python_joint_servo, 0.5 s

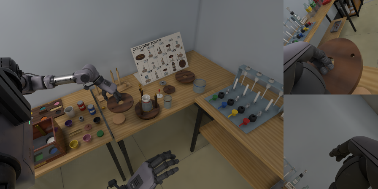R joints -35 12 138 146 8 -149, 399 -185 339, 87 -8 -49, 50 20 84, 96, tips 15 -12 123, 26 105 124, 5 106 125, -16 106 122, -40 102 103. L joints -18 51 119 62 -57 -25, 384 366 209, 0 0 -100, -73 68 0, 56, tips 14 -11 125, 24 -81 125, 5 -82 125, -12 -43 56, -28 -40 51. Torso joints 548. Base. Camera 267 -386 925, 28 67 -69, 88 -47 -10
right.servo_j([-0.610, 0.210, 2.410, 2.540, 0.142, -2.596])
right.gripper.move(0.096)
right.move_thumb(0.015, -0.012, 0.123)
right.move_index(0.026, 0.105, 0.124)
right.move_middle(0.005, 0.106, 0.125)
right.move_ring(-0.016, 0.106, 0.122)
right.move_little(-0.040, 0.102, 0.103)
left.servo_j([-0.318, 0.885, 2.084, 1.080, -0.997, -0.430])
left.gripper.move(0.056)
left.move_thumb(0.014, -0.011, 0.125)
left.move_index(0.024, -0.081, 0.125)
left.move_middle(0.005, -0.082, 0.125)
left.move_ring(-0.012, -0.043, 0.056)
left.move_little(-0.028, -0.040, 0.051)
torso.move(0.548)
base.move(0.000, 0.000, 0.000)

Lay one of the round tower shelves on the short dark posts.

right.servo_j([-0.606, 0.208, 2.407, 2.548, 0.141, -2.605])
left.servo_j([-0.314, 0.885, 2.082, 1.083, -0.996, -0.433])
left.gripper.move(0.041)
left.move_thumb(0.018, -0.052, 0.113)
left.move_index(0.022, -0.060, 0.121)
left.move_middle(0.005, -0.059, 0.119)
base.move(0.054, 0.017, 0.000)
